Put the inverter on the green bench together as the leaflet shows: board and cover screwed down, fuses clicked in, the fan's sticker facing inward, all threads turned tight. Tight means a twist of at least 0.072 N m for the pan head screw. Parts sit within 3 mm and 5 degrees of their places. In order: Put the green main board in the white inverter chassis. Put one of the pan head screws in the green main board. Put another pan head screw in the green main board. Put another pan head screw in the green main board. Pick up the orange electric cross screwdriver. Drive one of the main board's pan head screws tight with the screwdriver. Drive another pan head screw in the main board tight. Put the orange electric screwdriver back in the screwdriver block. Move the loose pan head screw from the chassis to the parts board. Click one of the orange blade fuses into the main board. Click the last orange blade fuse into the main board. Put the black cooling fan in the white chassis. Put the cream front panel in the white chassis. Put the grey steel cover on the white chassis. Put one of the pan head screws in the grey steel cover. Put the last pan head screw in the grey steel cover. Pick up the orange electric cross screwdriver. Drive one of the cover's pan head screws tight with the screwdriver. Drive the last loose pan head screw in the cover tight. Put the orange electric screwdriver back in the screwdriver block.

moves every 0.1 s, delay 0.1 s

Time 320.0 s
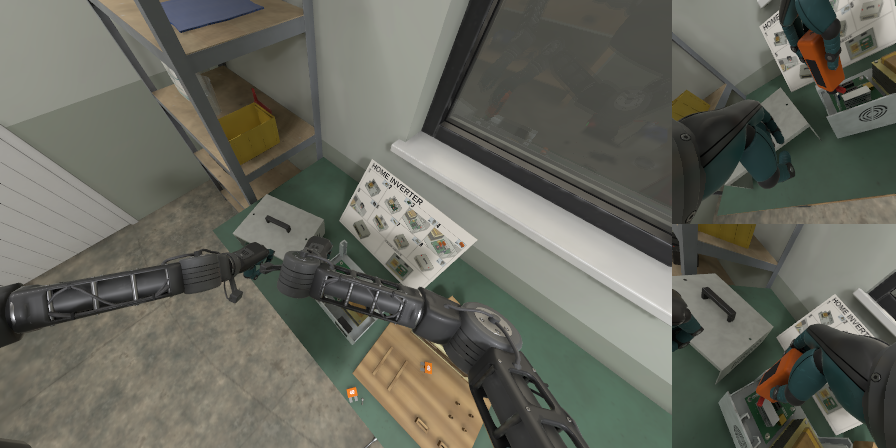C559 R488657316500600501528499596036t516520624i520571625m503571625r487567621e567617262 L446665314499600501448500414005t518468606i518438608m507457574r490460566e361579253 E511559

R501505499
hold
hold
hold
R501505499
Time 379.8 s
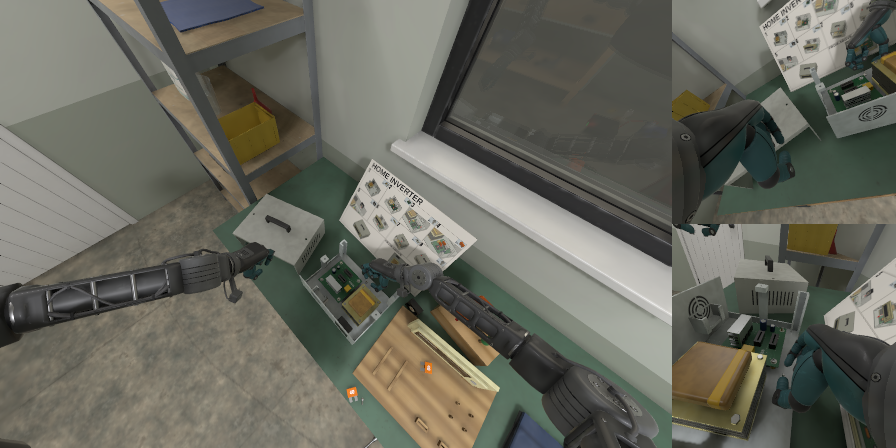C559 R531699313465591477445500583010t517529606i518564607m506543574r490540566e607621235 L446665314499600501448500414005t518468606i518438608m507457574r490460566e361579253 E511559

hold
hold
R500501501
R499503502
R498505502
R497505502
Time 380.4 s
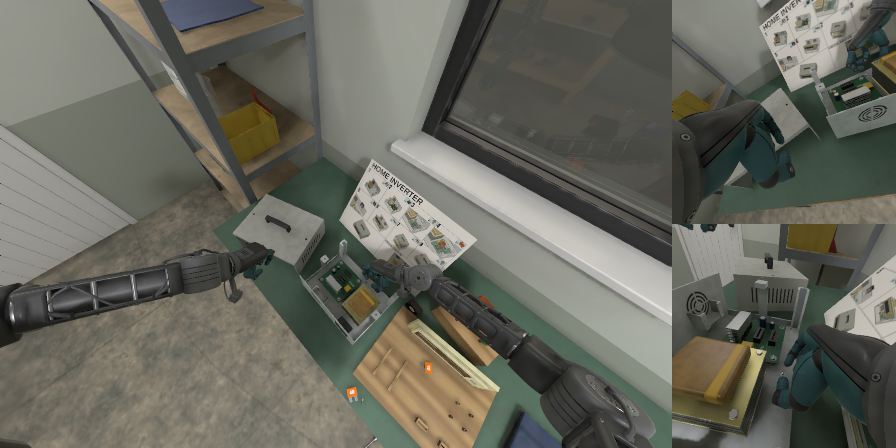C559 R532701313465591476445500583010t517529606i518564607m506543574r490540566e607622235 L446665314499600501448500414005t518468606i518438608m507457574r490460566e361579253 E511559

R498505502
R499505502
R498505502
R499505501
R500504501
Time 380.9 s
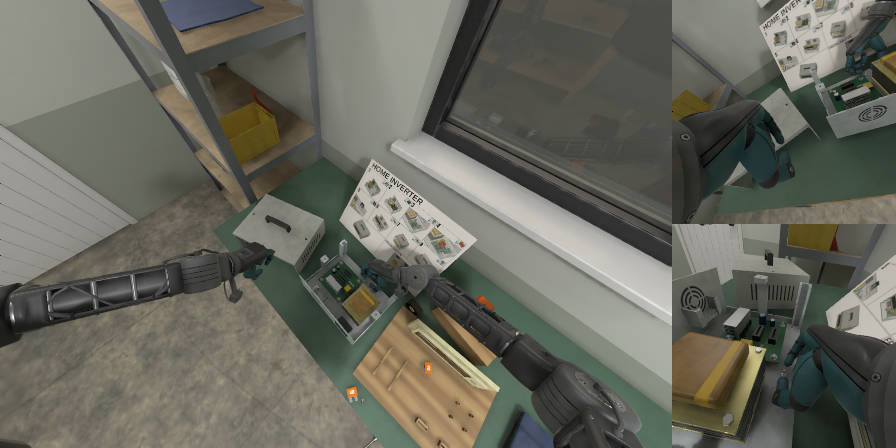C559 R531704314465591476444500583010t517529606i518564607m506543574r490540566e604623236 L446665314499600501448500414005t518468606i518438608m507457574r490460566e361579253 E511559

R500504500
R500504500
R500504500
R500504500
R500504500
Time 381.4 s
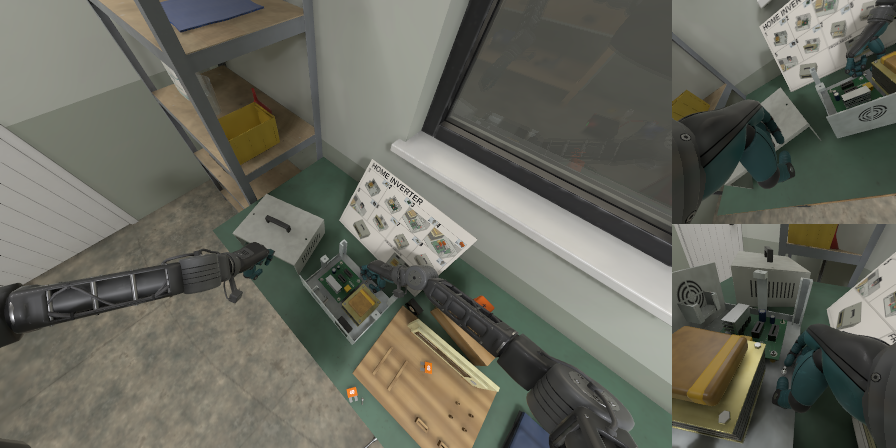C559 R531706314465591476445500583010t517529606i518564607m506543574r490540566e603624236 L446665314499600501448500414005t518468606i518438608m507457574r490460566e361579253 E511559

R500504500
R500505500
R500500500
R500499499
hold
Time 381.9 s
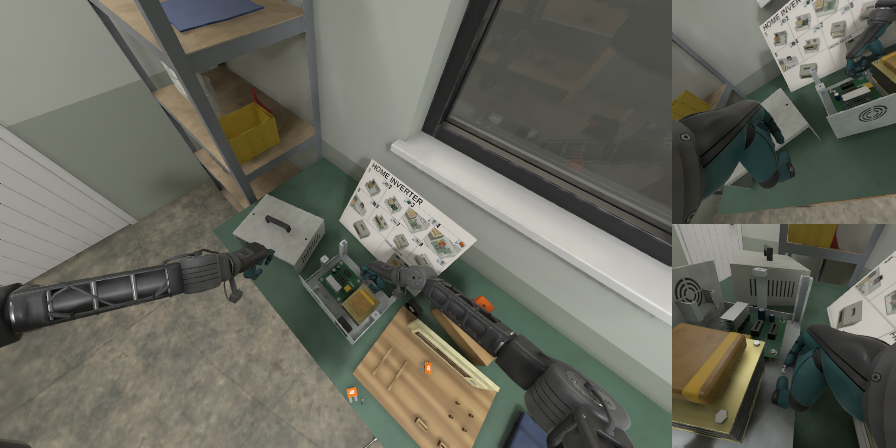C559 R531706314465591476445500583010t518529606i518564607m506543574r490540566e602625236 L446665314499600501448500414005t518468606i518438608m507457574r490460566e361579253 E511559

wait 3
R499498500500499500500
R499496501
R499494502
R500495501
hold
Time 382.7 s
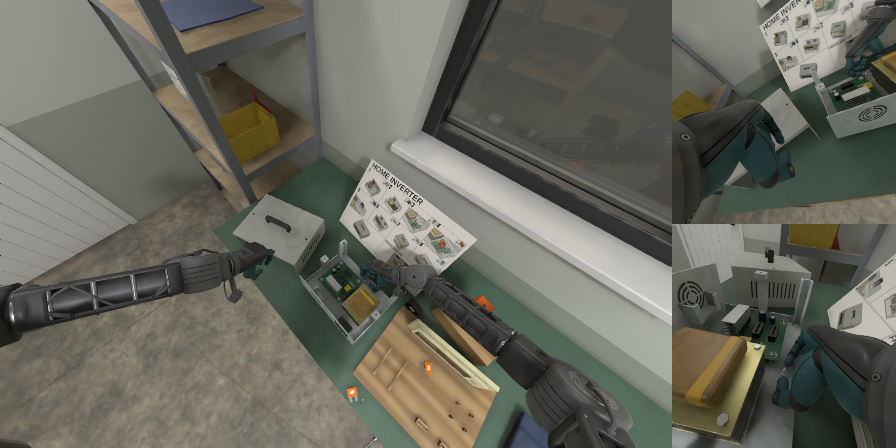C559 R530705314465591476444500583010t517529606i518564607m506543574r490540566e603624236 L446665314499600501448500414005t518468606i518438608m507457574r490460566e361579253 E511559

hold
hold
Rt500505500i500496500
hold
Ri500496500
Rt500502500i500495500
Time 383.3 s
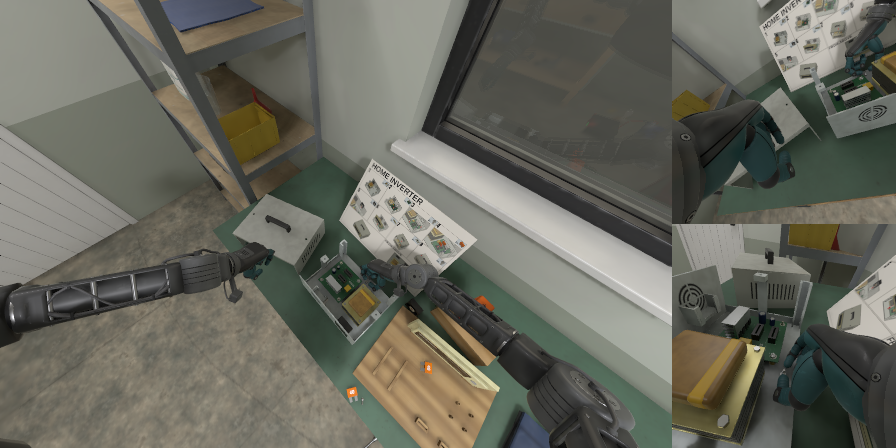C559 R531704314465591476444500583004t517533606i518561607m506543574r490540566e603624236 L446665314499600501448500414005t518468606i518438608m507457574r490460566e361579253 E511559

hold
Rt500497500i500495500
Ri500495500
Ri500495500
Rt501500500i500499500
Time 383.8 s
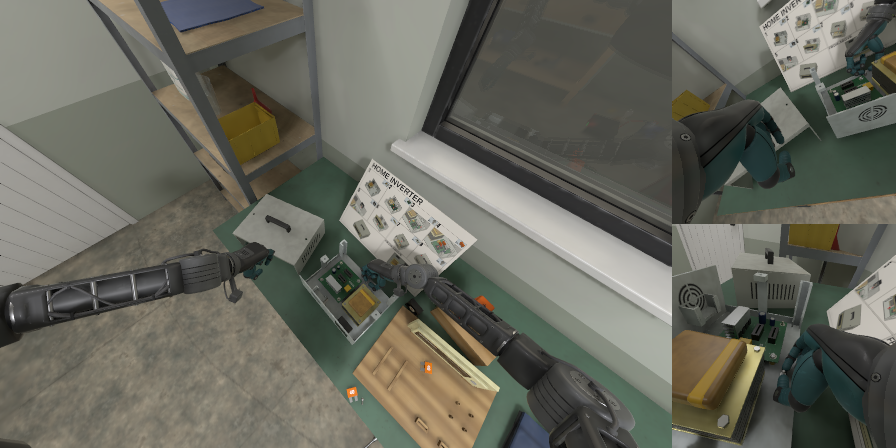C559 R530704314465591476444500583002t517532606i519554608m506543574r490540566e603624236 L446665314499600501448500414005t518468606i518438608m507457574r490460566e361579253 E511559

Rt500504499i500498499m500500499r500500499
Rt500504500i500498500m500500501r499500500
Rt500505500
Rt500504500m500500501
Rt500504500
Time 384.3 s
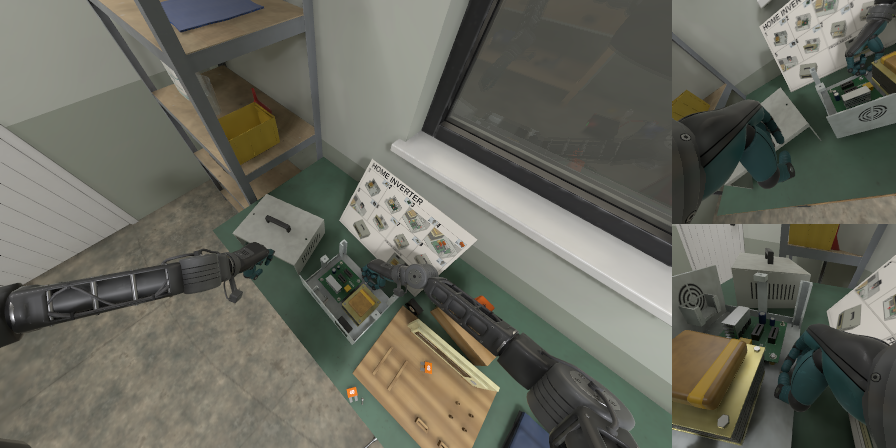C559 R530704314465591476444500583000t518536606i519552608m506543574r489540566e603624236 L446665314499600501448500414005t518468606i518438608m507457574r490460566e361579253 E511559

Rt500504500r501500500
Rt500504500
Rt500502500
Rt500501499i501496498m500501499r500500499
R500500500t500502498m500500497r500500497
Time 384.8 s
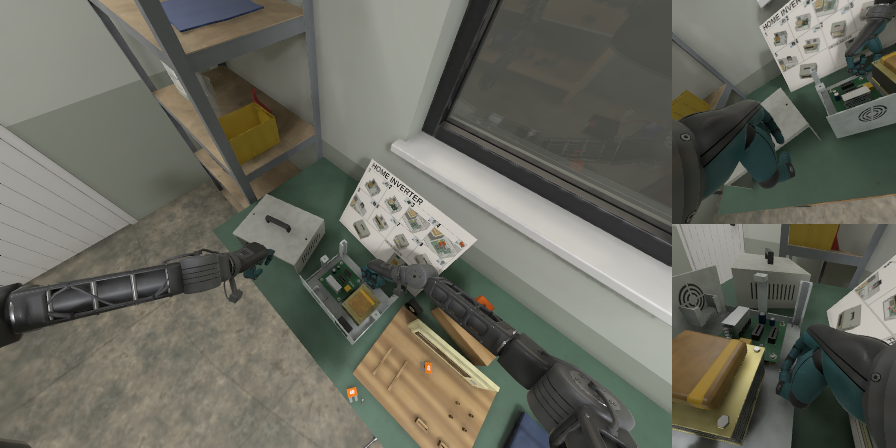C559 R530704314465591476444500583000t518540607i519553609m506543574r490540566e603624236 L446665314499600501448500414005t518468606i518438608m507457574r490460566e361579253 E511559

Rt500501499i500499499m500500499r500500499
Rt500501500i499502500m500500501r500500501
Rt500498500i499504500
Rt500490501i498512500
Rt500491501
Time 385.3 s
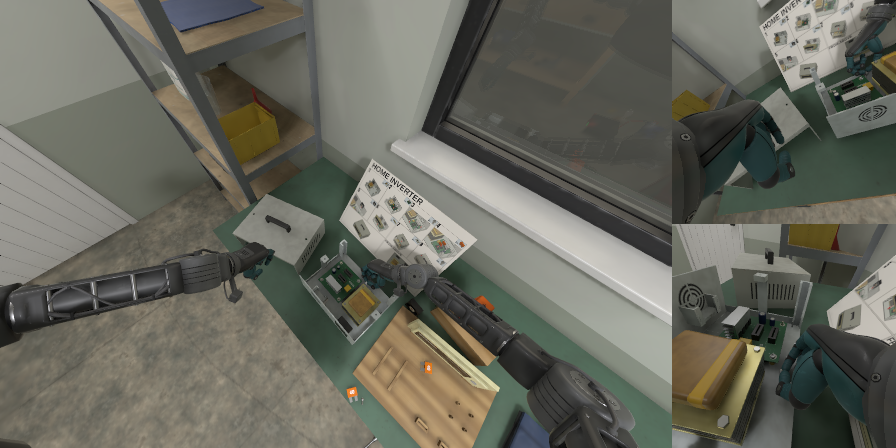C559 R530704314465591476444500583000t517538607i519555608m507544574r490540566e603624236 L446665314499600501448500414005t518468606i518438608m507457574r490460566e361579253 E511559

Ri499507499
Rt500498499
hold
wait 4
R500500500502500497500
R500501498506500491500
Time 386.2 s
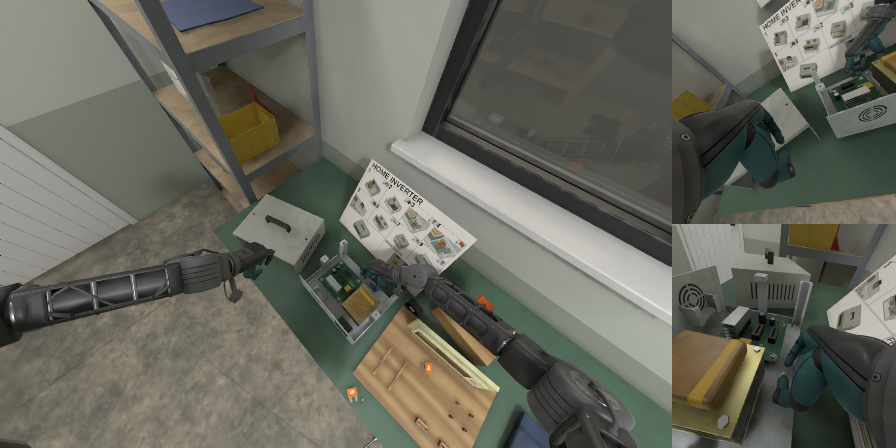C559 R530704314465591476444500583009t517530606i518564608m507544574r490540566e603624236 L446665314499600501448500414005t518468606i518438608m507457574r490460566e361579253 E511559

R500502498508499489500
R500502498506499491500
R500503499504500495500
R500503500
R500503499
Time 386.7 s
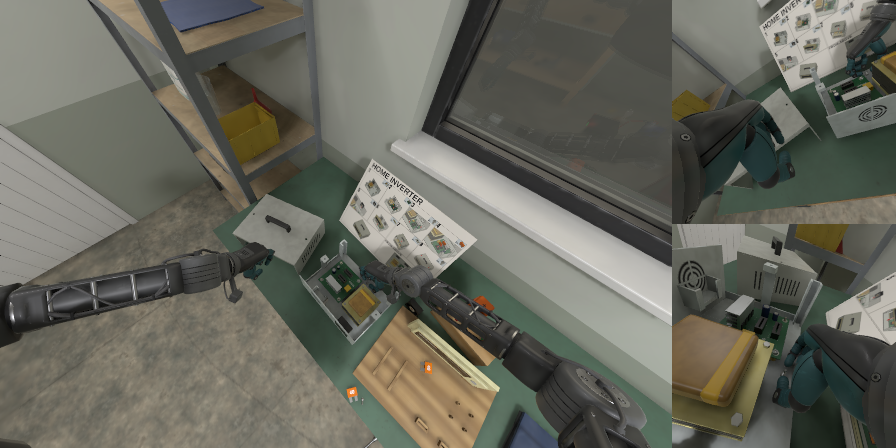C559 R531706314478597485443500582009t517530606i518564608m507544574r490540566e605621237 L446665314499600501448500414005t518468606i518438608m507457574r490460566e361579253 E511559

R499502500
R500503500
R500503500
R500500500
hold
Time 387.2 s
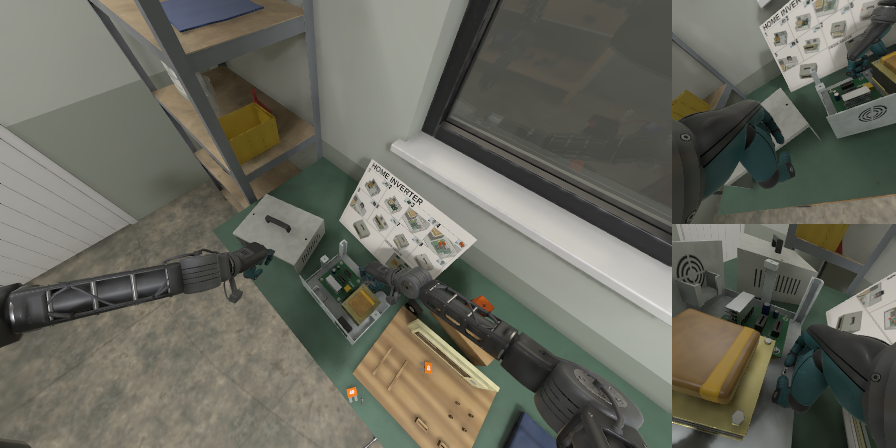C559 R531707314479597486443500582009t518530606i518564607m507544574r490540566e605622237 L446665314499600501448500414005t518468606i518438608m507457574r490460566e361579253 E511559

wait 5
R499500499t500500501
hold
hold
R500500500
hold
Rt500505500i501495500
hold
hold
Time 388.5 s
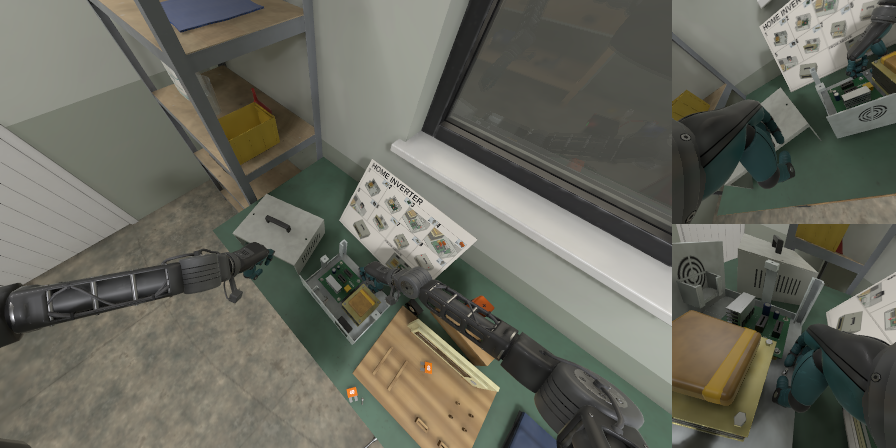C559 R531706314479597486443500582007t518531607i518563608m507544574r490540566e605622237 L446665314499600501448500414005t518468606i518438608m507457574r490460566e361579253 E511559

Ri500495500
hold
Rt500501500i500495501
Rt500502500i501495500
Rt500499499i500499499
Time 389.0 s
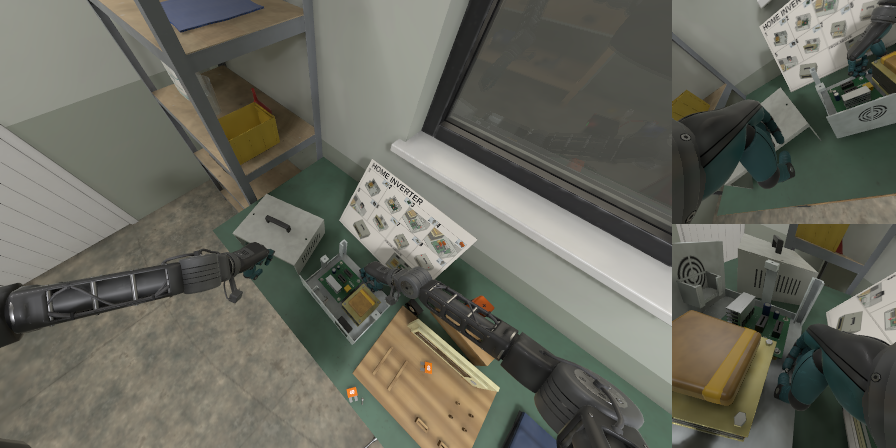C559 R531706314479597486443500582000t518536607i519556608m507544574r490540566e605622237 L446665314499600501448500414005t518468606i518438608m507457574r490460566e361579253 E511559

Rt500501498i500498498m500500499r500500499
R500502499t500503497i500498497m500500497r500500497
Ri501497498
R500502500t500503499i500498499m500500497r500500497
Rt500502500i500498500m500500497r500500497
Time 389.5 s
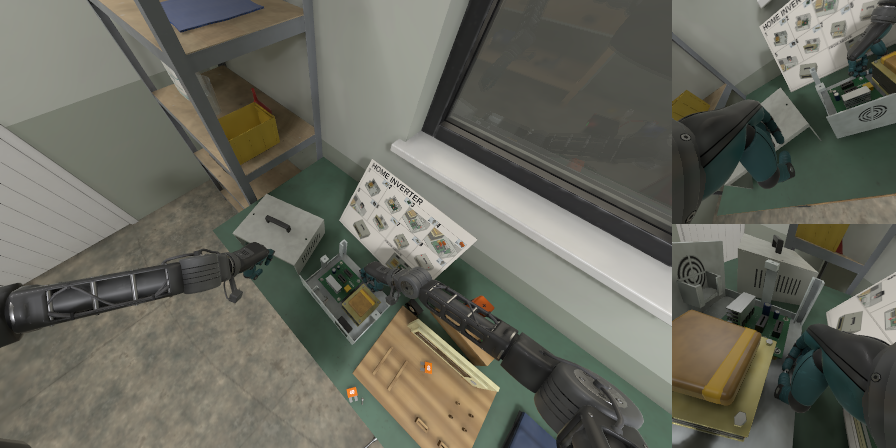C559 R531707314479597486443500582000t518535605i519555607m507544571r490541563e605622237 L446665314499600501448500414005t518468606i518438608m507457574r490460566e361579253 E511559

Rm500500497
Rt500503499i500497499m500500497r500501498
Rm500500497
Rr500501498
Rm500501498
hold
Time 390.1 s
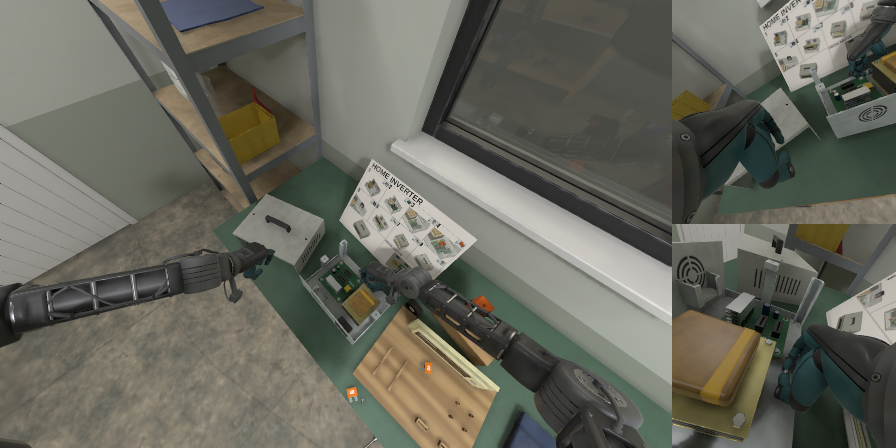C559 R531707314479597486443499582000t518535606i519555607m507544566r490542559e605622237 L446665314499600501448500414005t518468606i518438608m507457574r490460566e361579253 E511559

R500501499r500501499
R500499499
R500496499
R500492500
R500490501t500502500i500498499r500499501
R501488501m500499501
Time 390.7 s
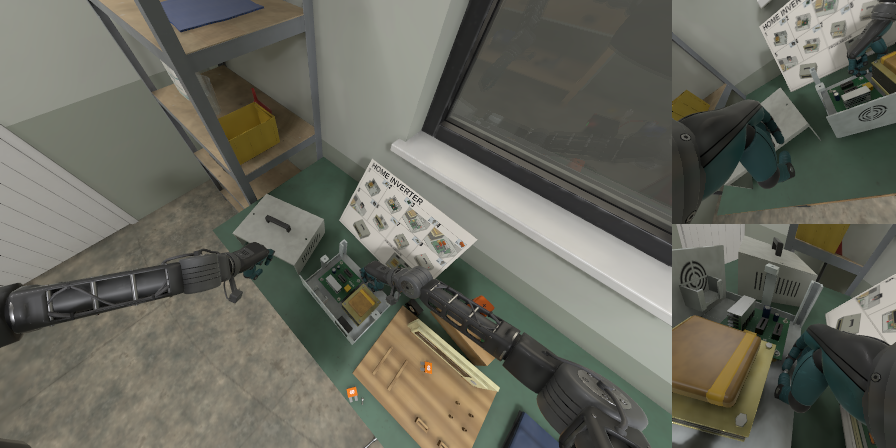C559 R531704314479597486443500582000t517535606i519555608m507545565r490543558e606621237 L446665314499600501448500414005t518468606i518438608m507457574r490460566e361579253 E511559

R501488500m500499502r500499502
R500493500
R499498500
hold
hold
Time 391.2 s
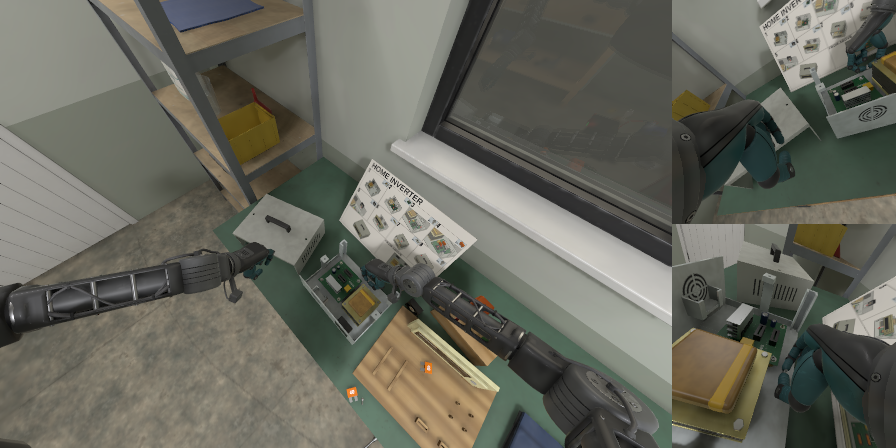C559 R531701314479597486444500583000t517535606i519555608m507544567r490542560e607620236 L446665314499600501448500414005t518468606i518438608m507457574r490460566e361579253 E511559

hold
R500494499500503497500
R499487499500505494500
R499479500500508490500
R499475500500511488500
R498472500501512487500
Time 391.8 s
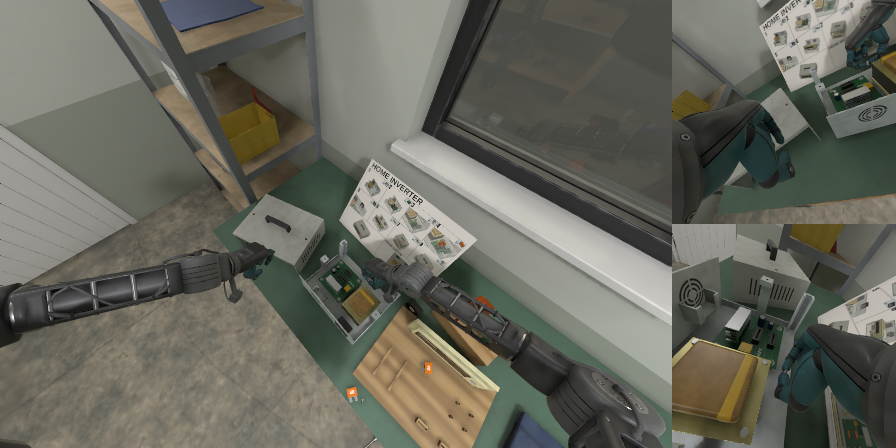C559 R531696313486598487449504586000t517535606i519555608m507544567r490542560e608619236 L446665314500600501448500414005t518468606i518438608m507457574r490460566e361579253 E511559

R499474498501512487500
R500477495501512487500t501503499i501497499m500500501
R501480491501512487500
R501484486501512487500i501496498m500500499r500500499
R502488482501511487500t501504498i501495497e495500506
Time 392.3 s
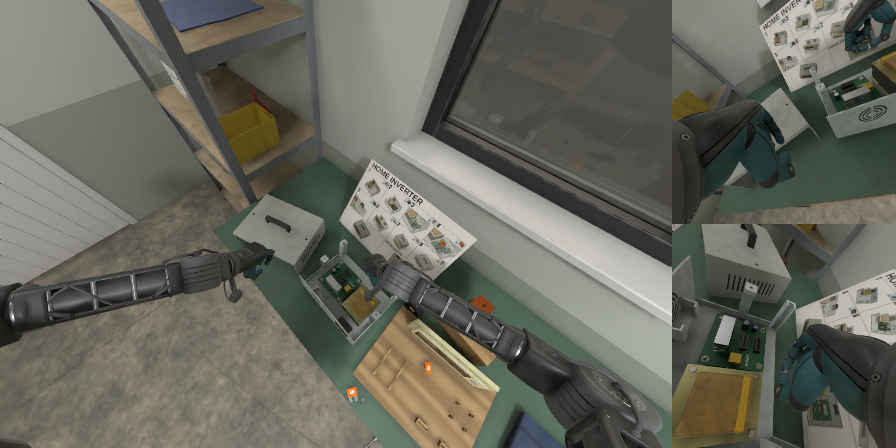C559 R531683311506599490472512595000t518536607i519554608m507544568r490542560e607619238 L446665314499600501448500414005t518468606i518438608m507457574r490460566e361579253 E511559

R504493478501511487500m500501498r500501498
R505495476500512487500m500501498
R505497474500512487500
R505497474500511487500
R506497474500511487500
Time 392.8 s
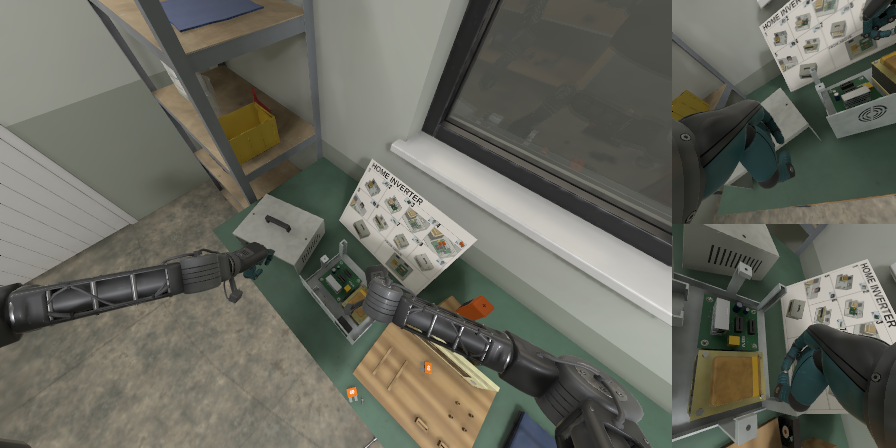C559 R534678300526596488497514599000t518536607i520554608m507545565r490542558e604621239 L446665314499600501448500414005t518468606i518438608m507457574r490460566e361579253 E511559

R505496474500512487500
R505497474500512487500
R503497474500511488500e487502509
R500498477500509490500e491478530
R502498483500507491500e491454548
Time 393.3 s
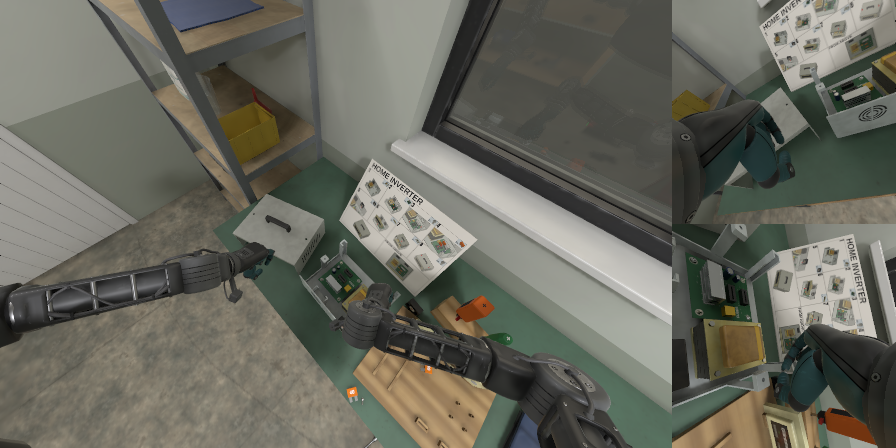C559 R538676286544588481521510597000t518536607i520554608m507545565r490542558e598624241 L446665314499600501448500414005t518468606i518438608m507457574r490460566e361579253 E511559

R506498486500507491500e486445551
R508498482499509490500e476443548
R507498477499511489500e465447543
R507497480500511489500e464459532
R506497483500509491500e469473520
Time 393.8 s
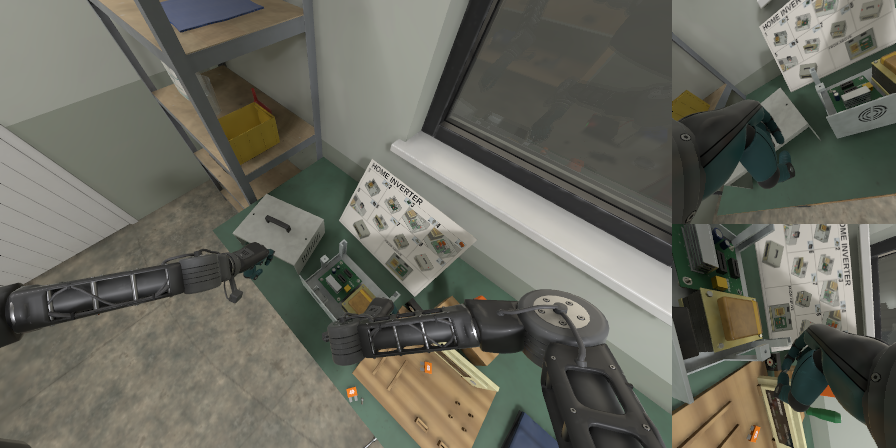C559 R540675275555580475536504593000t518536607i520554608m507545565r490543558e588598265 L446666314499600501448500414005t518468606i518438608m507457574r490460566e361579253 E511559

R504498489499506494500e482486510
Re492494504
Rt500503498i500497498
Rt500503499m500500501r500499501
Rm500499502r500499502
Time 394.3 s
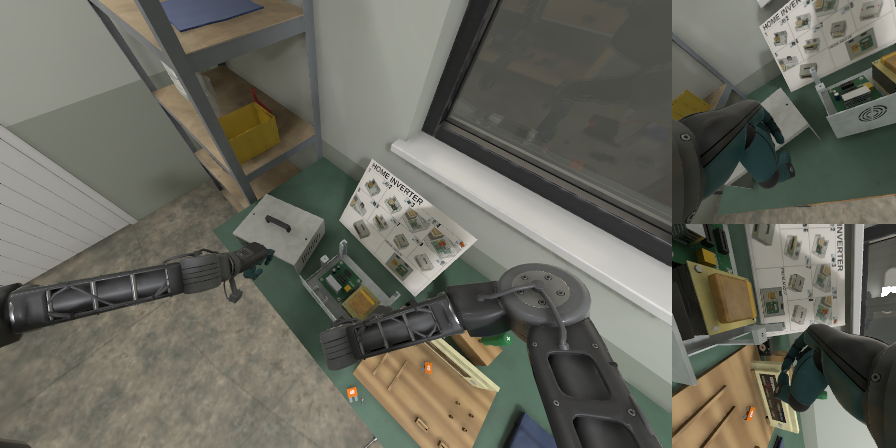C559 R542673270560574470545500589000t518535607i519554608m507545565r490542558e579591271 L446665314499600501448500414005t518468606i518438608m507457574r490460566e361579253 E511559

B500500496
Rm500500502 B500500485
B500500471
B500500458
B500500447
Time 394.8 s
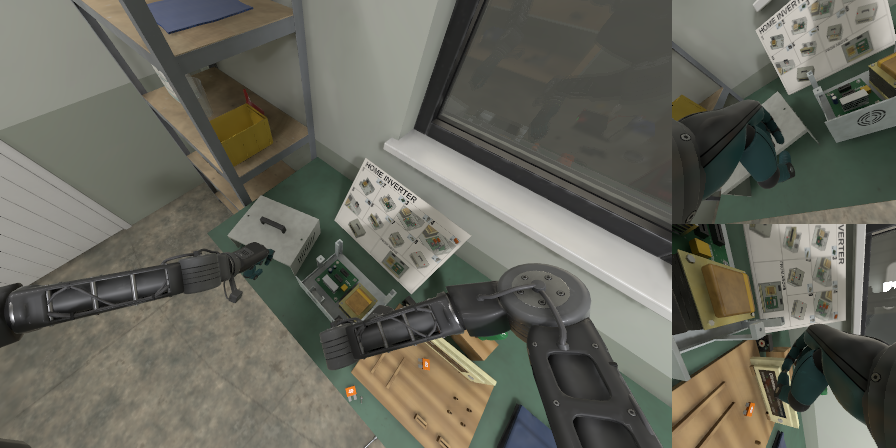C560 R541673264560574470544500590000t518535607i519554608m507544567r490542560e578590265 L445665307499600501449500414005t518468606i518438608m507457574r490460566e360579246 E511559

B500500437
B500500430
B500500425
B500500423
B500500424
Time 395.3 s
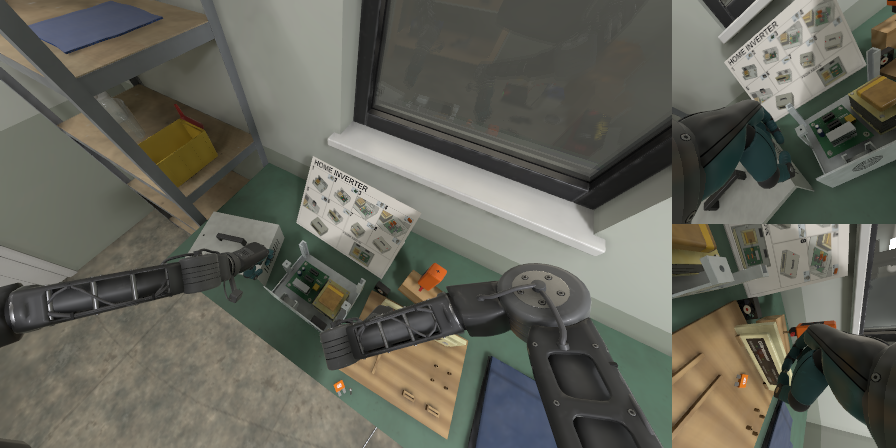C559 R544672265559574468548500588000t518535607i519554608m507544567r490542560e581589264 L450664313500600501445500417005t518468606i518438608m507457574r490460566e363578255 E511559

B500500428
B500500434
B500500442
B500500451
B500500463
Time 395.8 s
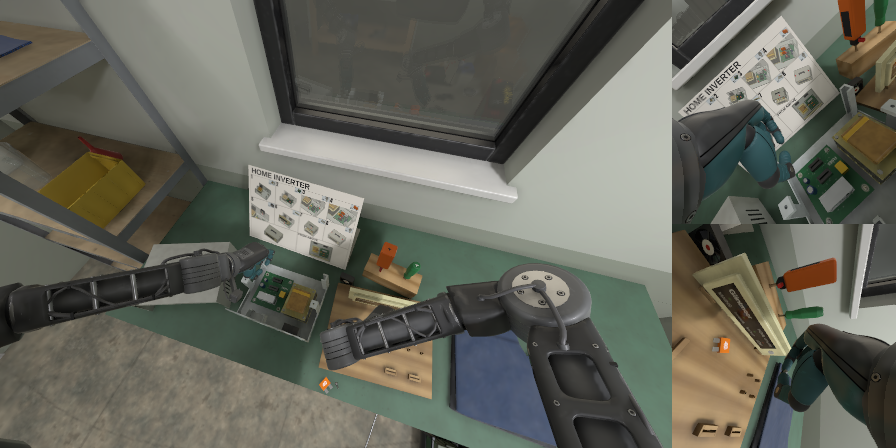C559 R538672267559574469546500589000t518535607i519554608m507544567r490542560e575590267 L443664313499600500447500415005t518468606i518438608m507457574r490460566e357578253 E511559

B500500477
B500500491
hold
hold
R500510499 B500500499
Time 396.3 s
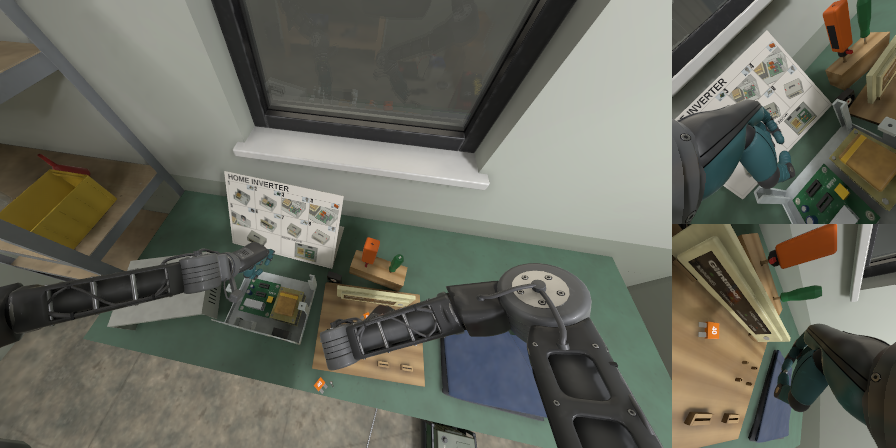C558 R540671268560574470545500590000t518535607i519554608m507544567r490542560e577588269 L444663312499600501448500414005t518468606i518438608m507457574r490460566e359576251 E511559

R499521498
R498531497
R498538497500499500500
R498542497e486523495
R498542496e485522495
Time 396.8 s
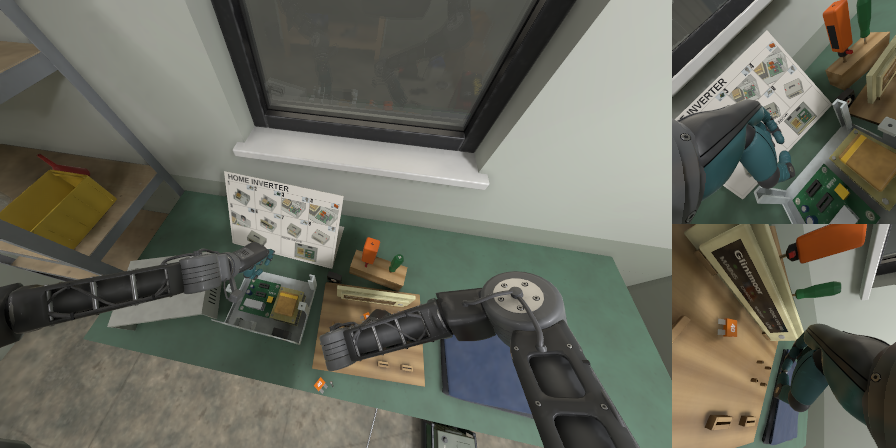C558 R540683267560574470544500590000t518535607i519554608m507544567r490542560e574596267 L444663312499600501448500414005t518468606i518438608m507457574r490460566e359576251 E511559

R498535497
R499525498501499501500
R500513499t501504498m500500499
Rt500503499i500497499
Rm500499500
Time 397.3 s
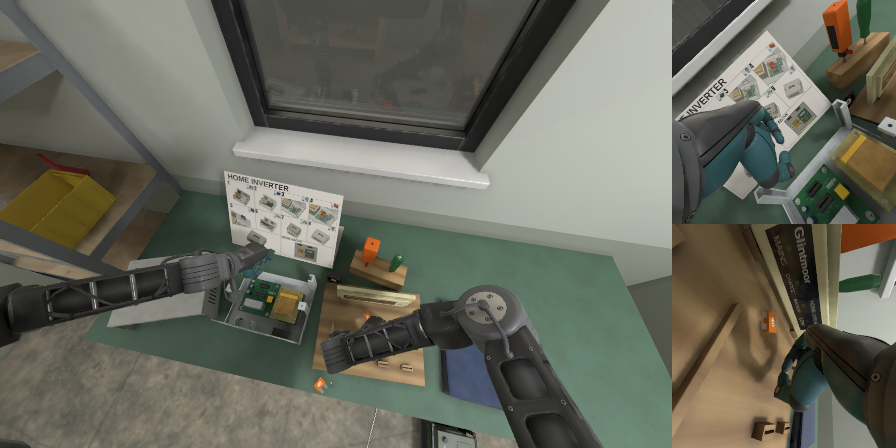C558 R539699266560574471543500590000t518535607i519554608m507544567r490542560e568604265 L444662312499600501448500414005t518468606i518438608m507457574r490460566e359576251 E511559

R500500500
Rr500500501
R500502500
R500504500e502506496
R500505500e504509494
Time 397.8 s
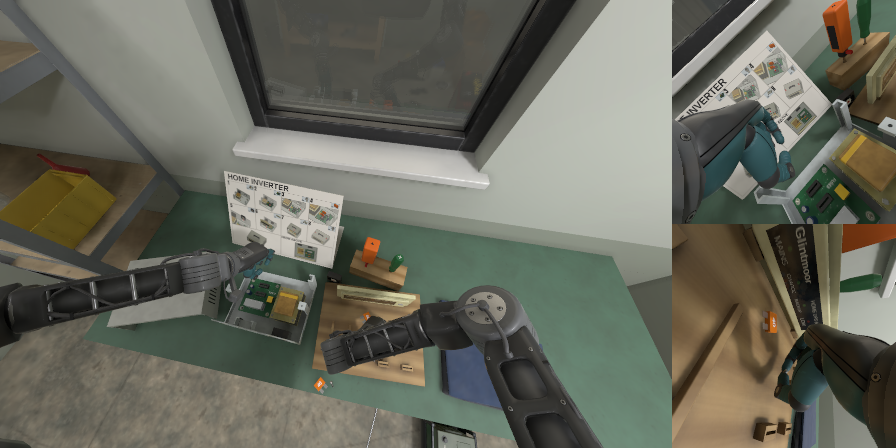C558 R539699266560575471543500590000t518535607i519554608m507543567r490542560e568605264 L444662312499600501448500414005t518468606i518438608m507457574r490460566e359576251 E511559

R500505500e504509494
R500504500
R500504500
R500505500
R500505500
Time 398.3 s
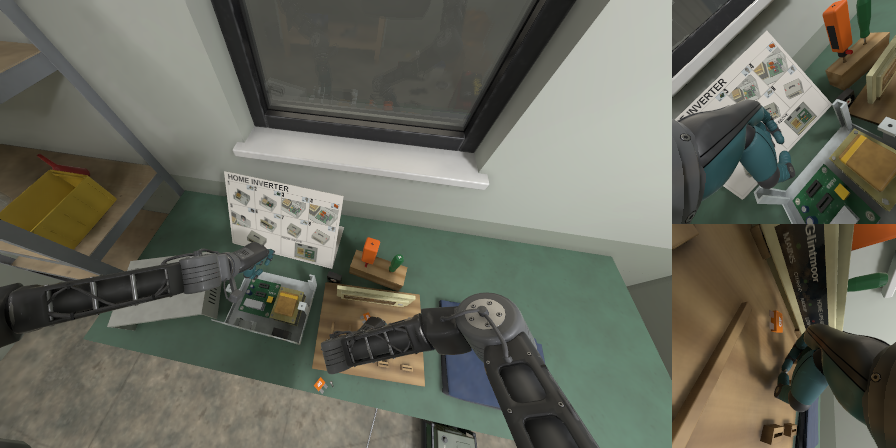C558 R539702266560575471543500590000t518535607i519554609m507543567r490542560e569608262 L444663312499600501448500414005t518468606i518438608m507457574r490460566e359576251 E511559

R500499500
hold
hold
hold
hold
hold
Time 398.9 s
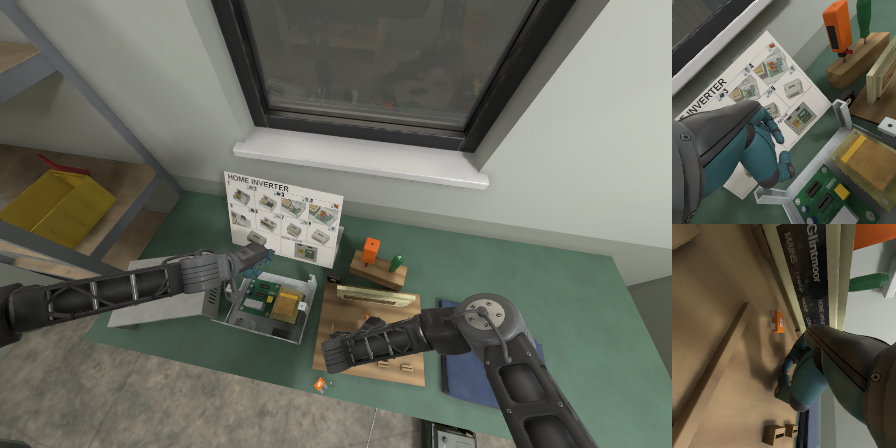C558 R539702266560575471543500590000t518535607i519554609m507543567r490542560e570609262 L444663312499600501448500414005t518468606i518438608m507457574r490460566e359576251 E511559

Rt501502499i501498499
Rt500501500i500499500
Rt500499500i500501500
Rt500496500i499504500
Rt500494501i499507500
Rt500496500i499508500m500500502r500499503
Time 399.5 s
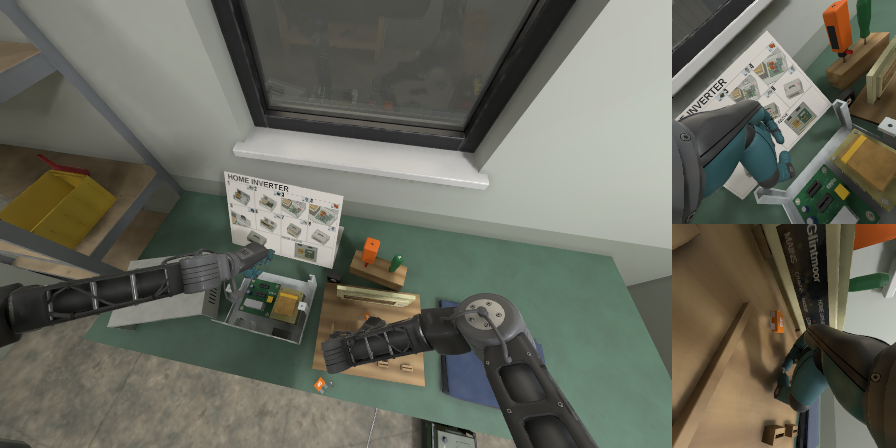C558 R539702266560575471543500590002t518533607i518556609m507543567r490542560e570609262 L444663312499600501448500414005t518468606i518438608m507457574r490460566e359576251 E511559

Rr500499504
Rt500500499i500503499m499500505r500499504
Rm499500505
Rr500500502
hold
